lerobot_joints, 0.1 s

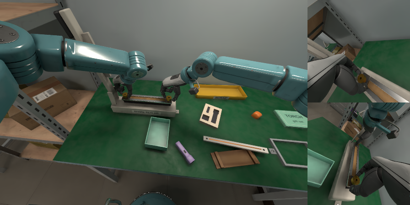R joints 94 30 -93 89 89 -48 -6, 550 -51 109, 0 -1 -100, 45 89 -1, 19, tips 16 23 125, 16 70 125, 7 44 68. L joints 110 17 -116 87 74 -93 133, 561 167 110, 0 0 -100, -46 -89 0, 18, tips 15 -23 124, 15 -70 126, 7 -43 68. Torso joints 280. Base. Camera 157 4 512, 66 3 -75, 5 -100 0
{"right_j1.pos": 93.8, "right_j2.pos": 30.5, "right_j3.pos": -93.0, "right_j4.pos": 88.7, "right_j5.pos": 89.2, "right_j6.pos": -48.3, "right_j7.pos": -6.1, "right_grip.pos": 20, "right_thumb_x.pos": 16.0, "right_thumb_y.pos": 23.1, "right_thumb_z.pos": 124.7, "right_index_x.pos": 15.7, "right_index_y.pos": 70.2, "right_index_z.pos": 125.4, "right_middle_x.pos": 6.5, "right_middle_y.pos": 43.8, "right_middle_z.pos": 67.6, "left_j1.pos": 109.6, "left_j2.pos": 17.2, "left_j3.pos": -116.1, "left_j4.pos": 87.4, "left_j5.pos": 74.1, "left_j6.pos": -93.0, "left_j7.pos": 133.1, "left_grip.pos": 19, "left_thumb_x.pos": 15.2, "left_thumb_y.pos": -23.2, "left_thumb_z.pos": 123.9, "left_index_x.pos": 14.8, "left_index_y.pos": -70.2, "left_index_z.pos": 125.6, "left_middle_x.pos": 6.7, "left_middle_y.pos": -43.0, "left_middle_z.pos": 68.3, "t1.pos": 279.8, "forward.pos": 0.0, "left.pos": 0.0, "turn_left.pos": 0.0}

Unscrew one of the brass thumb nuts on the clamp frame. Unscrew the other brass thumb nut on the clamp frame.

{"right_j1.pos": 96.3, "right_j2.pos": 31.0, "right_j3.pos": -97.1, "right_j4.pos": 97.1, "right_j5.pos": 68.4, "right_j6.pos": -49.4, "right_j7.pos": 31.8, "right_grip.pos": 20, "right_thumb_x.pos": 15.0, "right_thumb_y.pos": 23.1, "right_thumb_z.pos": 124.7, "right_index_x.pos": 14.9, "right_index_y.pos": 70.2, "right_index_z.pos": 125.4, "right_middle_x.pos": 6.5, "right_middle_y.pos": 43.8, "right_middle_z.pos": 73.6, "left_j1.pos": 112.0, "left_j2.pos": 23.6, "left_j3.pos": -118.1, "left_j4.pos": 97.7, "left_j5.pos": 65.8, "left_j6.pos": -82.9, "left_j7.pos": 120.8, "left_grip.pos": 20, "left_thumb_x.pos": 15.4, "left_thumb_y.pos": -22.8, "left_thumb_z.pos": 124.0, "left_index_x.pos": 14.8, "left_index_y.pos": -69.9, "left_index_z.pos": 125.6, "left_middle_x.pos": 6.7, "left_middle_y.pos": -43.0, "left_middle_z.pos": 70.3, "t1.pos": 280.1, "forward.pos": 0.0, "left.pos": 0.0, "turn_left.pos": 0.0}
